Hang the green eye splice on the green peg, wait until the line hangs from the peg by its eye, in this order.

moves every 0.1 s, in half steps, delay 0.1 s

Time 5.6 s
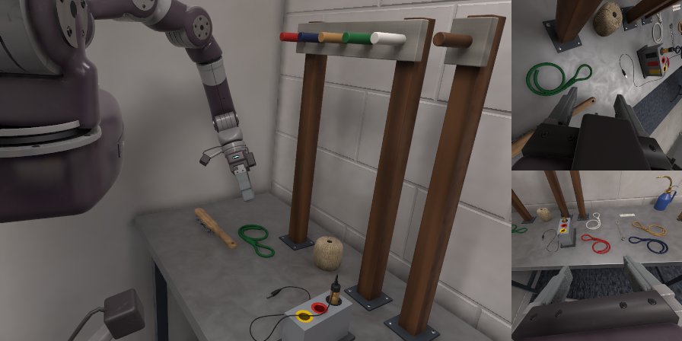C519 R493584319571553546559490420094e453491262 L501600480534584458487460409070e460492478

L503522523518532488500
L503524521518534488500
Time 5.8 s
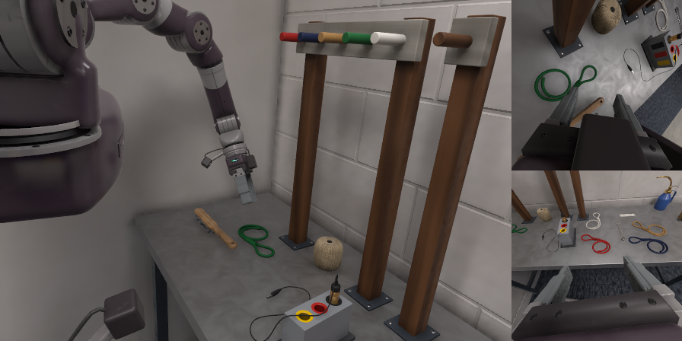C519 R493584319571553546559490420094e453491262 L501602482532585459474466409067e460494478

L502526518518534488500
L502526514517532490500
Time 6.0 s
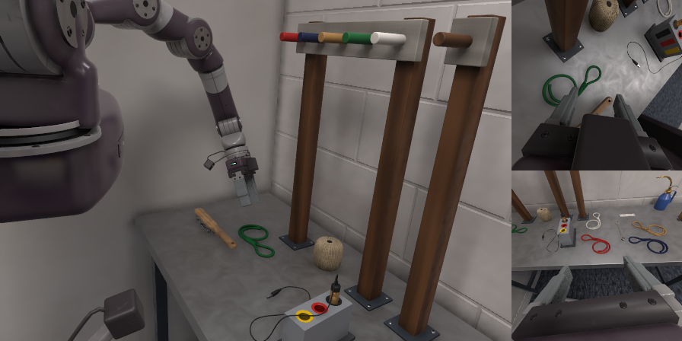C519 R493584319571553546559490420094e453491262 L501605484531586460461473412067e460498478

L504528513519532490500
L505528511519534490497
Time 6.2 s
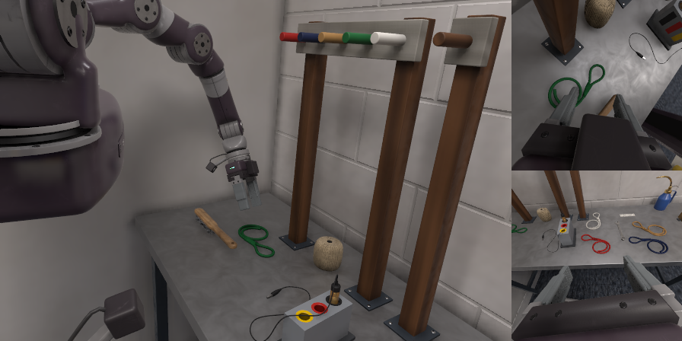C519 R493584319571553546559490420094e453491262 L502609486529588462450481416067e460501477

L503528508517532490500
L501530504515532490500
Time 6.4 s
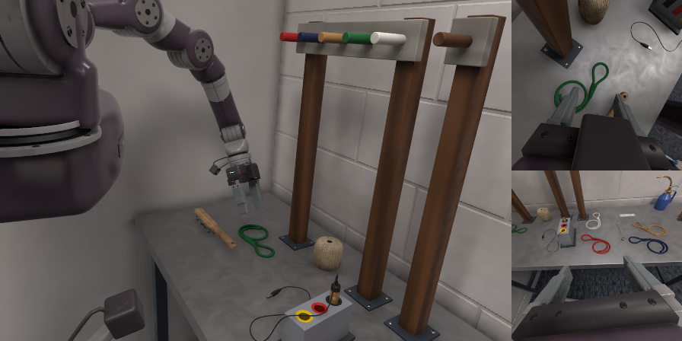C519 R493584319571553546559490420094e453491262 L503612487528589464439488422064e461504477

L502528502513530492500
L502522500513526494500
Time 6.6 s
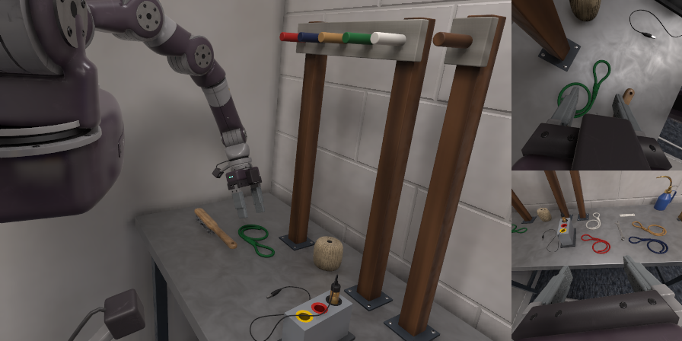C519 R493584319571553546559490420094e453491262 L503615487527590465430494429064e461507476

L502516500511520495500
L500514498509516495500
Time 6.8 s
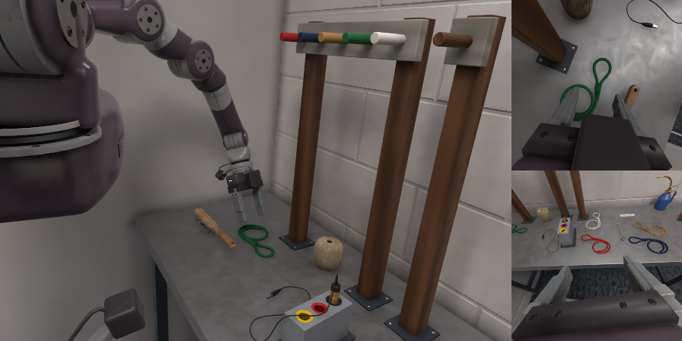C519 R493584319571553546559490420094e453491262 L503617487526591467424498435064e461509475

hold
hold
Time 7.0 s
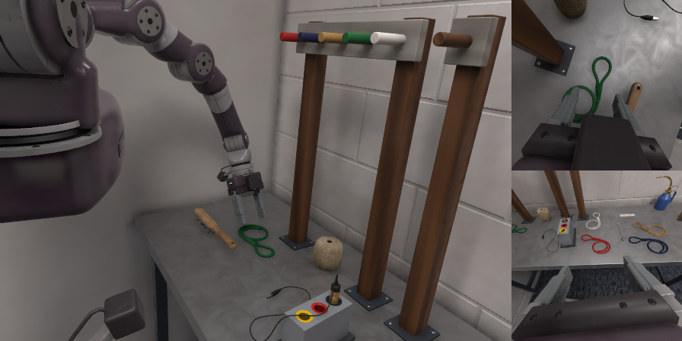C519 R493584319571553546559490420094e453491262 L503618487526591467422500438064e462510475

L498498500500500500500
hold
L498502498500500500463
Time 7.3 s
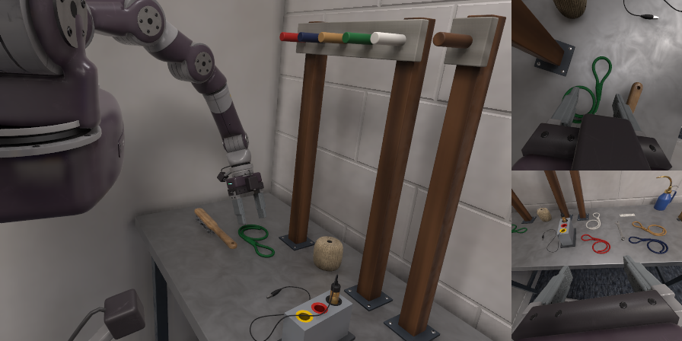C519 R493584319571553546559490420094e453491262 L503618487526591468422500438064e462510475

L504522486
L509542473500498500500
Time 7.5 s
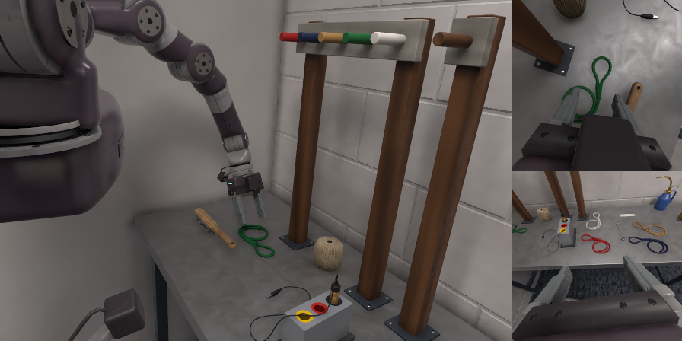C519 R493584319571553546559490420094e453491262 L503619486526591468422500438032e462511474

L510554471
L507552479500498500500
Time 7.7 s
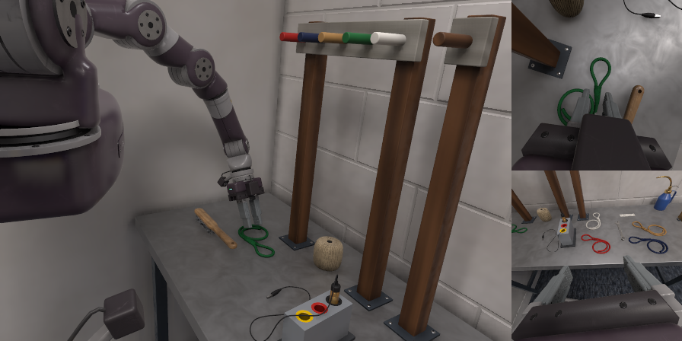C519 R493584319571553546559490420094e453491262 L505624483526591467422500437027e463517472

L503544488
L503532494
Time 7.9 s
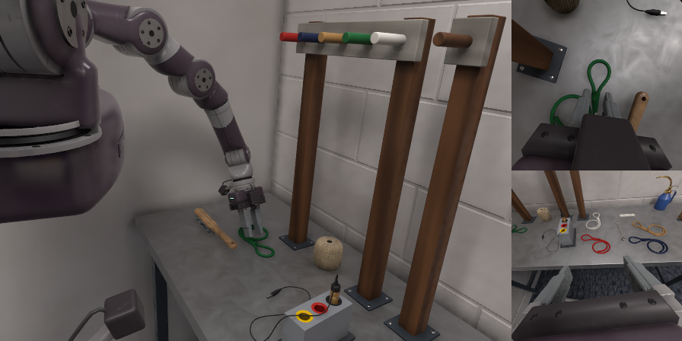C519 R493584319571553546559490420094e453491262 L505630481525591467422499437027e462522471

L502520498
L500514498
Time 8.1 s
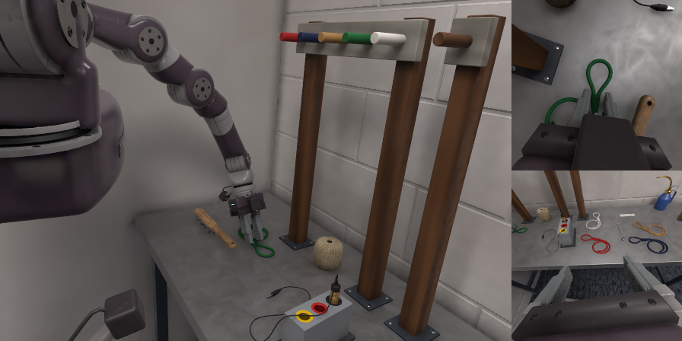C519 R493584319571553546559490420094e453491262 L506633481526591467422499437027e462526470

hold
hold
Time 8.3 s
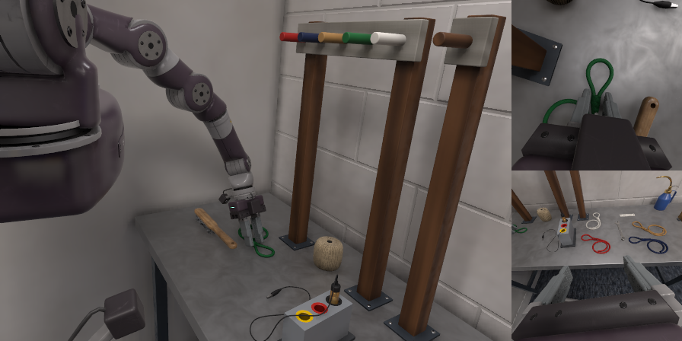C519 R493584319571553546559490420094e453491262 L506634481526591468422499437027e461526469

hold
L500502500500500500473
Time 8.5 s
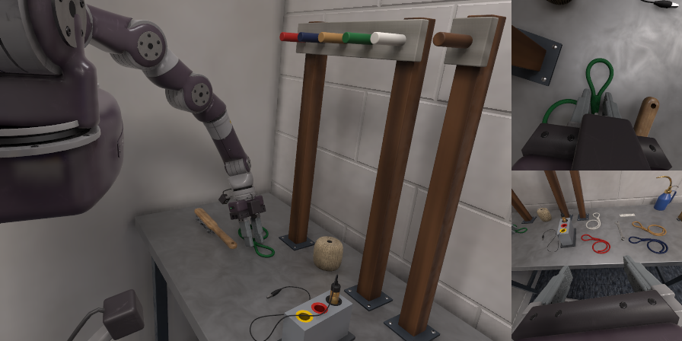C519 R493584319571553546559490420094e453491262 L506634481526591468422500437027e461526469

hold
hold
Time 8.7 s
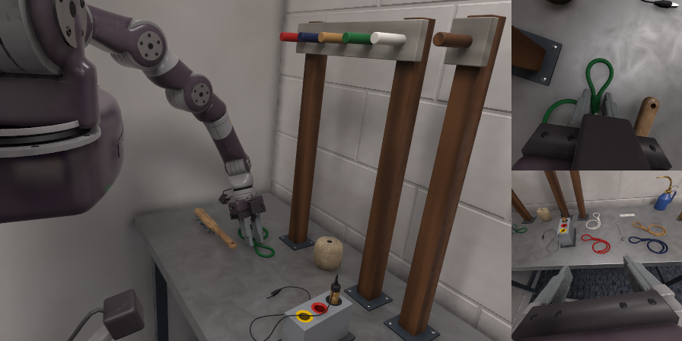C519 R493584319571553546559490420094e453491262 L506634481526591468422499437018e461527469

hold
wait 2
L500482500500498498500
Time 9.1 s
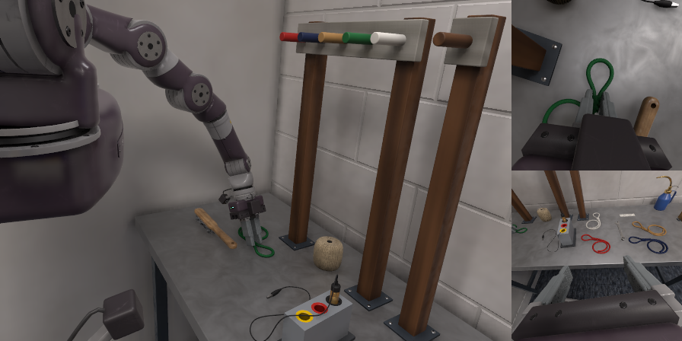C519 R493584319571553546559490420094e453491262 L506634481526591468422499437017e461526469

L500460498499496496500
L502436498497492492500
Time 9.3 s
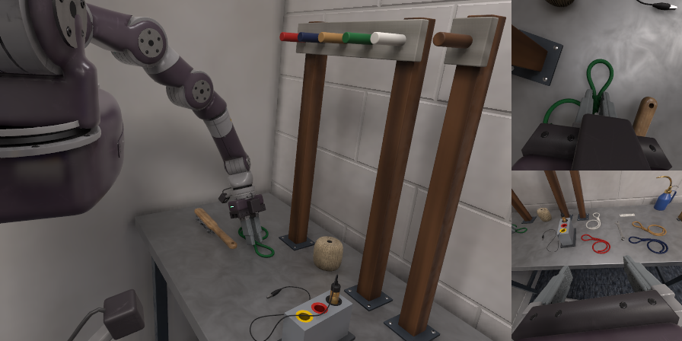C519 R493584319571553546559490420094e453491262 L506630481528591468423501436017e462521471

L503424494492486487500
L503406492488482480500
